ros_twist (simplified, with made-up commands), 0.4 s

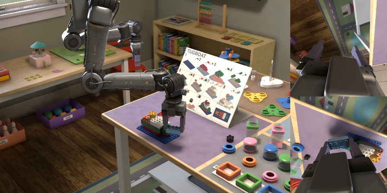R 287 -399 94, 0 -1 -100, -86 50 0, 63. L 233 315 139, 0 0 -100, 0 -100 0, 94. Base. Camera -49 -1820 952, 14 89 -44, 99 -17 -3

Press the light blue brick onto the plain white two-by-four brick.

right_twist: {linear: {x: -0.055, y: 0.154, z: 0.026}, angular: {x: -0.01, y: 0.00, z: 1.13}}
right_gripper: {position: 0.053}
left_twist: {linear: {x: 0.000, y: 0.000, z: 0.000}, angular: {x: 0.00, y: 0.00, z: 0.00}}
left_gripper: {position: 0.094}
cmd_vel: {linear: {x: 0.000, y: 0.000}, angular: {z: 0.000}}
